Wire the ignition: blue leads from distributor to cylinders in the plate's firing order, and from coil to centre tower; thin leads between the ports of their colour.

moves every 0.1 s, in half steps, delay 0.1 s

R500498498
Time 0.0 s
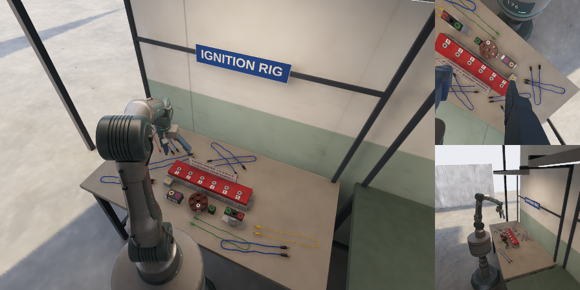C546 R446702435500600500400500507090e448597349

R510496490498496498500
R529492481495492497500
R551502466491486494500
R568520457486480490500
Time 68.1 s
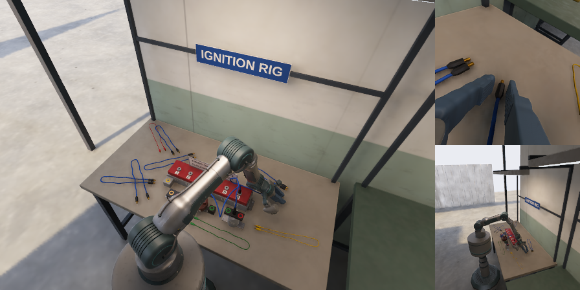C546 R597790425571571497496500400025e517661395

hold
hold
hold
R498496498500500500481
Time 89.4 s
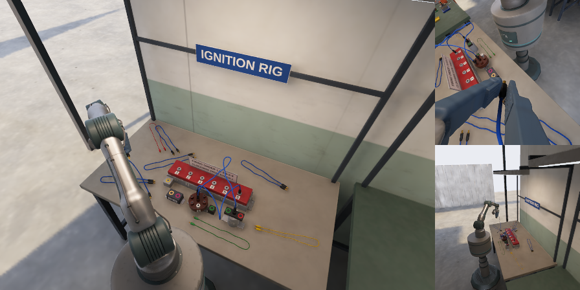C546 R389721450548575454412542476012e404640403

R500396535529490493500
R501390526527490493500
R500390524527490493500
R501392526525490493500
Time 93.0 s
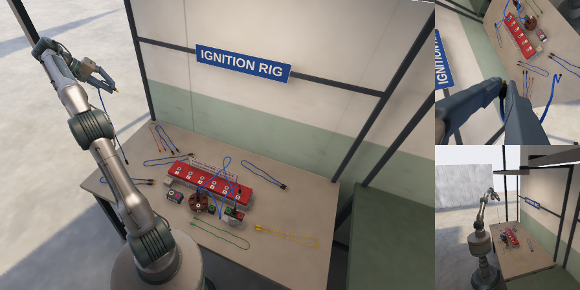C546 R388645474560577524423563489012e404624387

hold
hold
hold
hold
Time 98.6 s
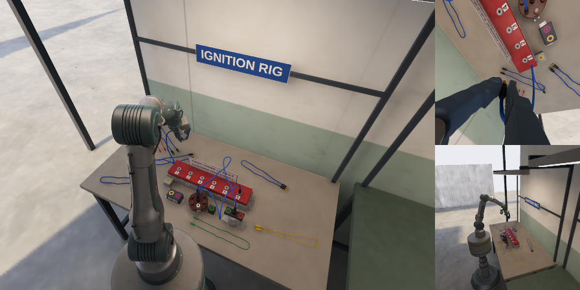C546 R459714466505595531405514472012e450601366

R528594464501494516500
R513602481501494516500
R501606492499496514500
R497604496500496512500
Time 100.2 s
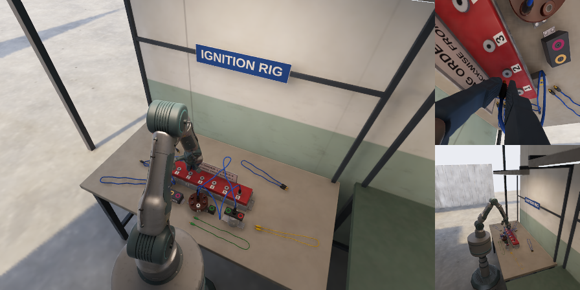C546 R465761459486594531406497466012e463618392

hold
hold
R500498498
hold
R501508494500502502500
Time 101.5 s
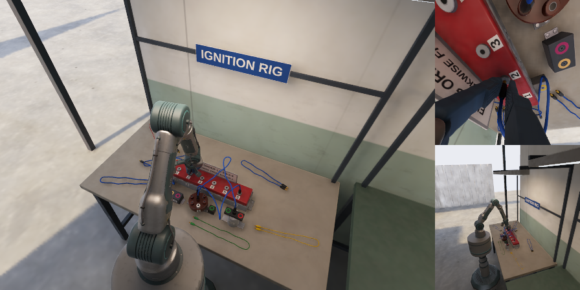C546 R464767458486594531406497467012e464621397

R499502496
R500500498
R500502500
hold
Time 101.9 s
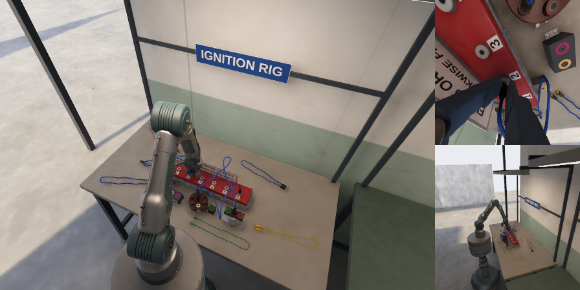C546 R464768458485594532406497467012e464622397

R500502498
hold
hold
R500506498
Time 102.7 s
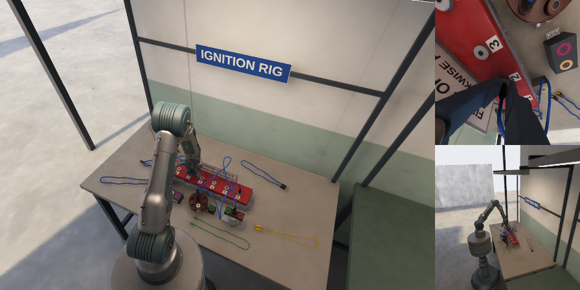C546 R464769458485594532406497467012e464623398

R498528500
R498522500
hold
hold
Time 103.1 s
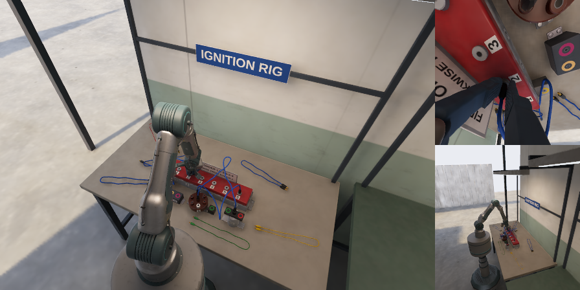C546 R464770458485593533406497467012e465624399

R500516500
R500508498
R500502498
R499496496
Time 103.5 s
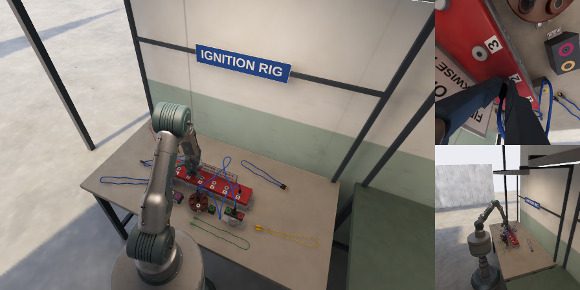C546 R464770458485593532406497466012e465624399

R499494496
hold
hold
R500496498
R500498498500500500510
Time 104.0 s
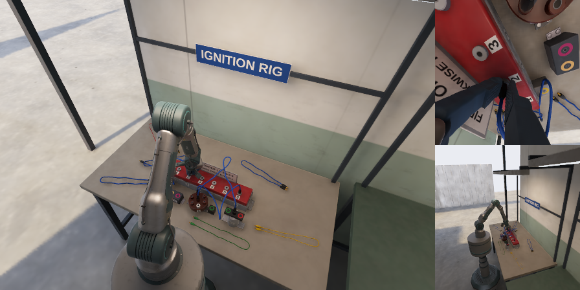C546 R464770458485594531406497467012e464623399

R500498498500500500508
hold
hold
hold
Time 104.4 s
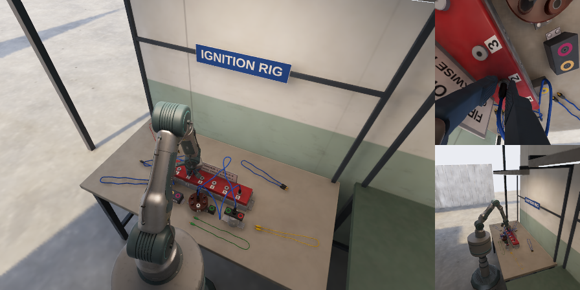C546 R464770458485594531406496467020e464623399

R499490496
R499480494
R499468492
R501456492
R499440494500502500500
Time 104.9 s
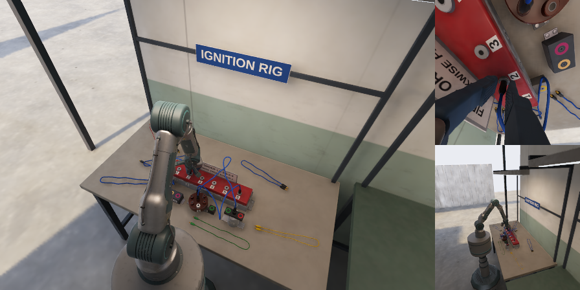C546 R464767457485594531406497467020e464621396

R499424496500504502500
R498406498497508507500
R500394498494512511500
R500386498492518514500
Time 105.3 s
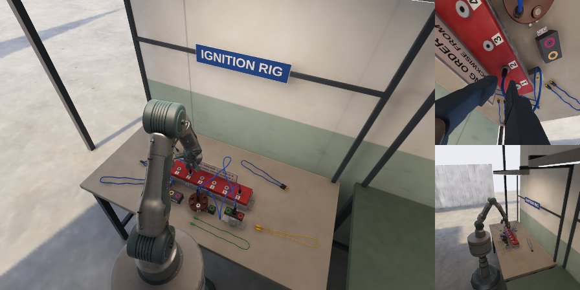C546 R464752457484594531405494469020e461612385

R498388498493524516500
R488406502491528520500
R477430508490530522500
R464468517488530523500
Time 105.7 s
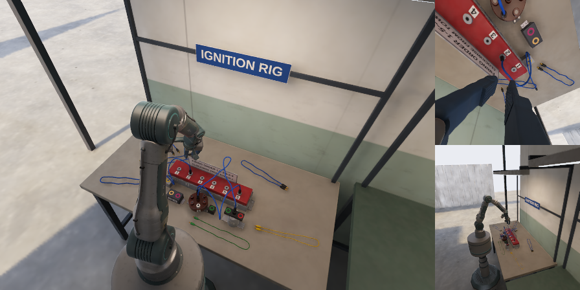C546 R463730457479593529403483485020e459604371

R455498522488530523500
R449514523488530524500
R447516524490530524500
R447516524490528524500
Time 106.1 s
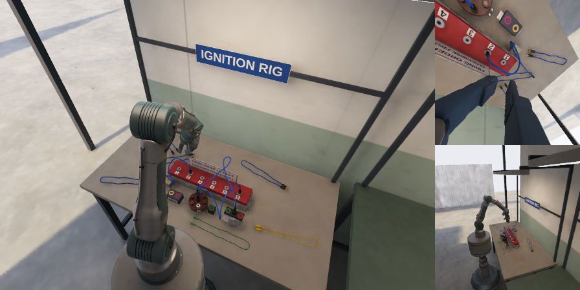C546 R455727461470592527406467509020e458606374

R449514523490528522500
R449516521488530523500
R449514521488530523500
R449516523488530524500
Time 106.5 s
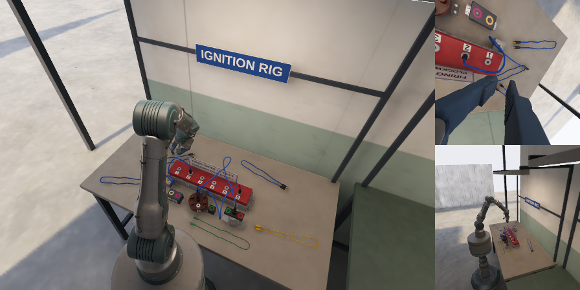C546 R444731466461588526417454531020e457609381

R449516523490528524500
R451516523490528522500
R451514523488528523500
R449514523488528524500
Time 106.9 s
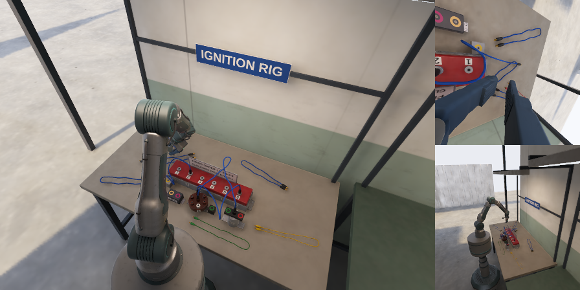C546 R434735472452583528434445551020e456613388

R449516523488528524500
R449514523488528523500
R449514523486528523500
R451514523486530525500
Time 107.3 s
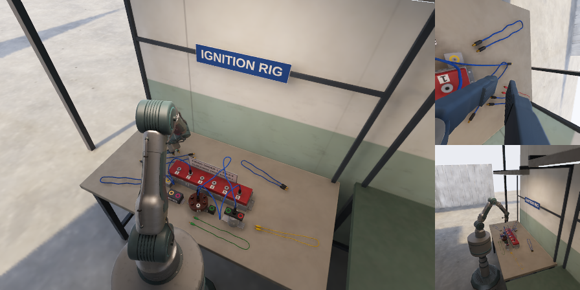C546 R423738477445578530456442568020e454618394

R451514523486528525500
R451514523488528524500
R449514523488528523500
R449514523486528523500
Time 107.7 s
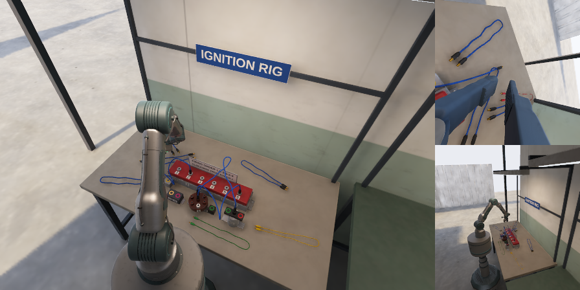C546 R413742482439571535481444581020e451623400

R451514523486526525500
R451516523486526525500
R451516523486528525500
R449514523486528525500
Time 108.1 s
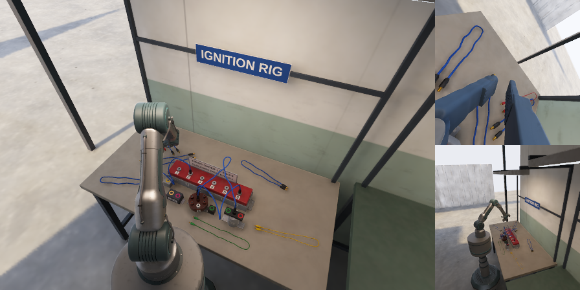C546 R403746488434564540507452588020e446628405

R451514523486526525500
R451514523486526525500
R454514525484526525500
R453518523484526525500
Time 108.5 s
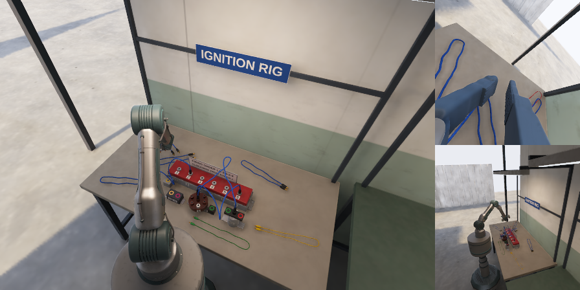C546 R392749493432557546531465588020e441634410

R457526522486526525500
R468554514488522523500
R481582509489518518500
R492598503492514512500
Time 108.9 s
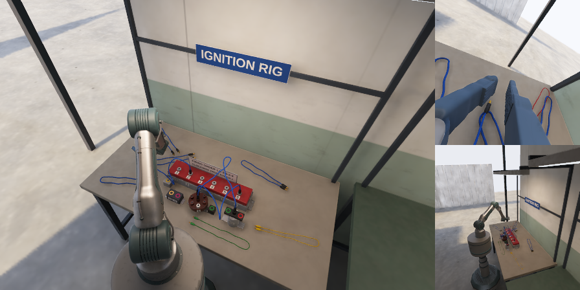C546 R383756498431550552551482584020e435642415

R498594500497508507500
R503580495
R503562495
R504534497
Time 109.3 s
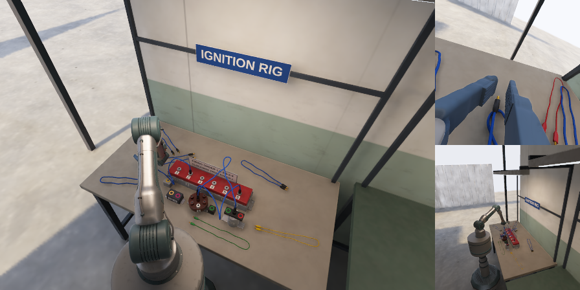C546 R382776499432548555557489581020e433659423

R502510498
hold
hold
hold
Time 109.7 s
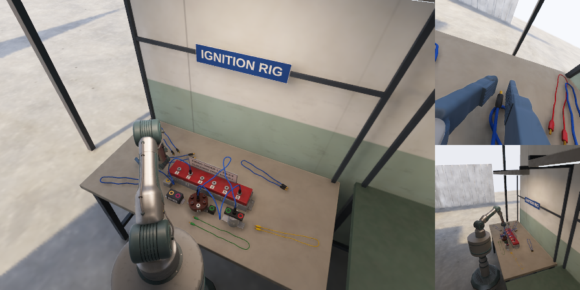C546 R382780499432548555557488581020e432663425

hold
R504496497
hold
R504496497
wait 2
R501520508500502502500
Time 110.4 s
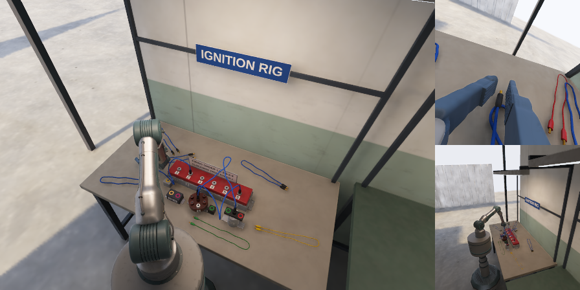C546 R382780499432548555557488581020e433663425

R502540514500504502500
R504546511
R503530504
R502520498
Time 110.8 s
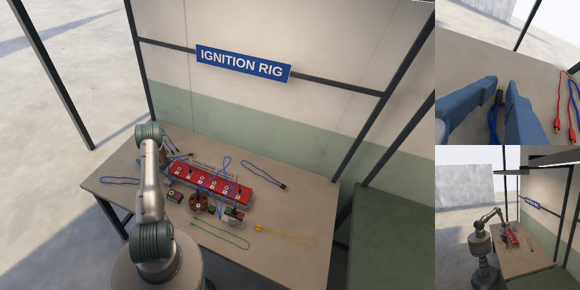C546 R383787501432548556559489580020e432669427

R501514496
hold
hold
R504498497
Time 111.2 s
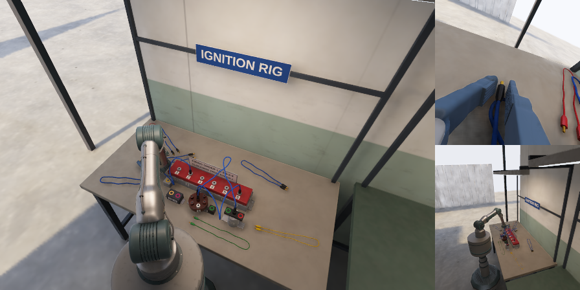C546 R383790501432548556559489580020e432672428

R505500495
R507500493
R509500492
hold
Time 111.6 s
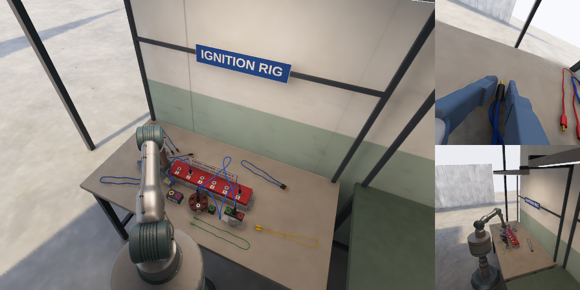C546 R383790501432547556559489580020e433672428

hold
hold
R503500495500500500480
hold
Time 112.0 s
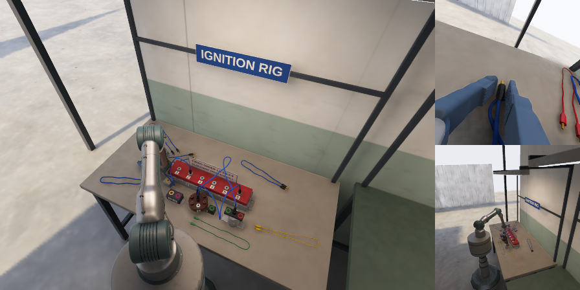C546 R384790500432547556559489580020e433672428

hold
hold
hold
hold
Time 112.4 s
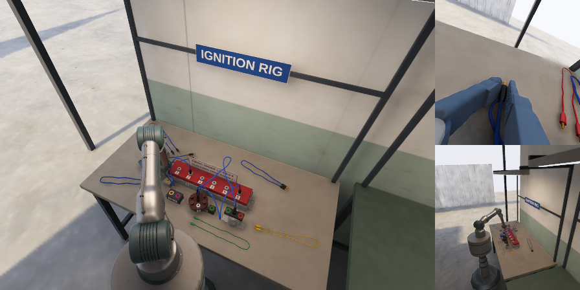C546 R384791500432547556559489580012e433672428

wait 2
R501476496
R502450498500498498500
R502418498503496495500
R502402498507492493500
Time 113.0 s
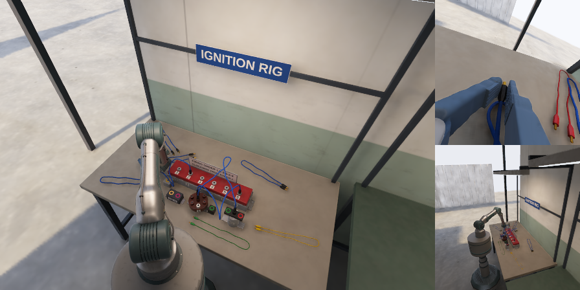C546 R384784500432548556558488580012e433668427

R502392498510488488500
R502388498513484483500
R502384498515480483500
R502384500517480483500
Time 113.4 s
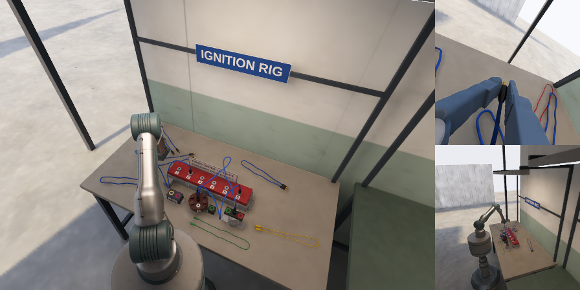C546 R384763500432550554549476584012e434650420

R504388497517480483500
R507394493519478480500
R520420484518478478500
R534450476520476478500
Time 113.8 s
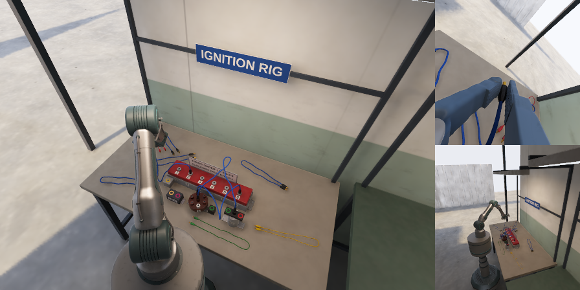C546 R385741499431552550532460586012e437634409

R545476468521476480500
R551486465521474480500
R550490463518474478500
R548488463518474478500
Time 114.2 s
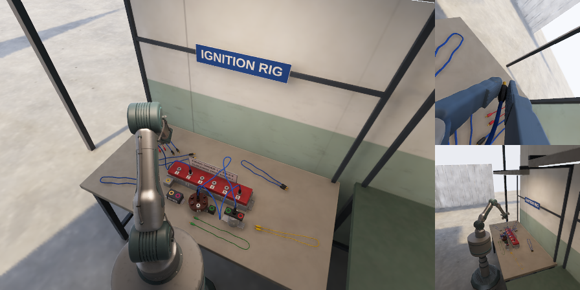C546 R394736493431556547510444582012e442627404

R548490463520474478500
R550492461521474480500
R550492463519474480500
R548490463519474480500
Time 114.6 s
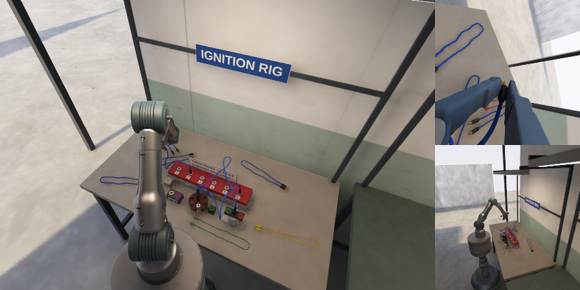C546 R404735485432560542486433572012e447622399

R548490463519472480500
R548490461519472480500
R548492463519472480500
R548490463519472480500
